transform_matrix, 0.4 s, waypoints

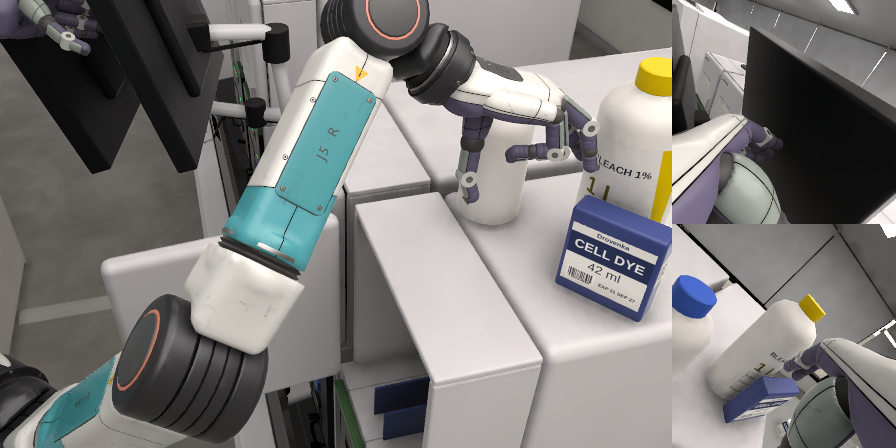R 363 -592 1794, 6 -29 -96, 58 -77 27, 93, tips 15 -10 122, 24 104 119, 6 105 123, -9 31 78, -19 32 71. L 399 21 1803, 36 -83 -43, -92 -40 0, 93, tips 15 10 122, 21 -103 119, 4 -105 123, -13 -106 119, -28 -102 98. Camera -200 -714 2166, 67 41 -62, 51 -86 -1
right matrix: 0.816 0.575 0.061 0.363 0.566 -0.772 -0.290 -0.592 -0.120 0.271 -0.955 1.794; gripper: 0.093; thumb: 0.015 -0.010 0.122; index: 0.024 0.104 0.119; middle: 0.006 0.105 0.123; ring: -0.009 0.031 0.078; little: -0.019 0.032 0.071
left matrix: 0.171 -0.917 0.361 0.399 -0.389 -0.399 -0.830 0.021 0.905 0.001 -0.425 1.803; gripper: 0.093; thumb: 0.015 0.010 0.122; index: 0.021 -0.103 0.119; middle: 0.004 -0.105 0.123; ring: -0.013 -0.106 0.119; little: -0.028 -0.102 0.098

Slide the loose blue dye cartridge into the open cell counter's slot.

right matrix: 0.929 0.267 0.257 0.367 0.315 -0.934 -0.167 -0.626 0.196 0.236 -0.952 1.791; ring: -0.009 0.032 0.077; little: -0.018 0.032 0.071
left matrix: 0.171 -0.917 0.361 0.399 -0.389 -0.400 -0.830 0.021 0.905 0.001 -0.425 1.803
